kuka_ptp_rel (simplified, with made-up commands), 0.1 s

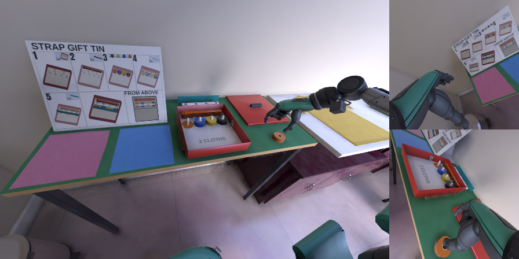R joints 100 108 -85 99 116 -62 -44, 425 -520 74, 0 1 -100, 87 49 1, 41, tips 15 8 124, 14 86 125, 7 44 74, -10 40 66, -21 39 59. L joints 105 67 -36 107 82 -112 32, 461 330 349, 0 0 -100, -100 0 0, 96, tips 15 12 123, 21 -106 124, 4 -106 125, -13 -107 122, -28 -104 102. Torso joints 152. Base. Head -22 30. Camera 191 -34 394, 65 -33 -69, -37 -93 9

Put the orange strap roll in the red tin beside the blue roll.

R: PTP_REL {A1 2.22, A2 0.11, A3 -2.50, A4 -2.15, A5 1.01, A6 -1.64, A7 -3.85}
R: GRIP(41.4)
L: PTP_REL {A1 -0.65, A2 0.47, A3 -0.01, A4 0.42, A5 0.15, A6 0.51, A7 0.08}
SET_torso({t1 2.4})
